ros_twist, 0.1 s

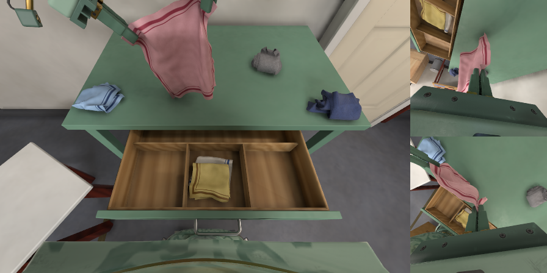R 565 -6 1066, 18 19 -96, 78 -62 2, 2. L 573 162 1005, 17 -58 -79, 96 28 1, 2. Base. Head 0 60. Camera 211 0 1189, 50 0 -87, 0 -100 0

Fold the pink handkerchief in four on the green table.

right_twist: {linear: {x: -0.037, y: -0.006, z: -0.003}, angular: {x: -0.07, y: 0.07, z: 0.56}}
right_gripper: {position: 0.000}
left_twist: {linear: {x: -0.042, y: 0.038, z: 0.047}, angular: {x: 0.28, y: 0.07, z: -0.25}}
left_gripper: {position: 0.000}
cmd_vel: {linear: {x: 0.000, y: 0.000}, angular: {z: 0.00}}
head: {pan: 0.00, tilt: 0.00}
